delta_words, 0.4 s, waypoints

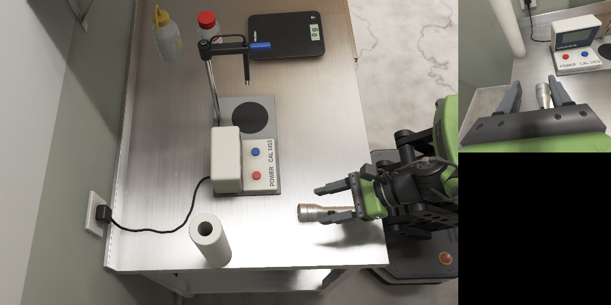R 136 857 262, -85 53 -5, -6 0 100, 55. Camera 971, -7 90 42, 100 8 0

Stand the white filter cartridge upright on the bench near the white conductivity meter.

R left 111 up 96 near 41 ccw 5 tipleft 1 open 39
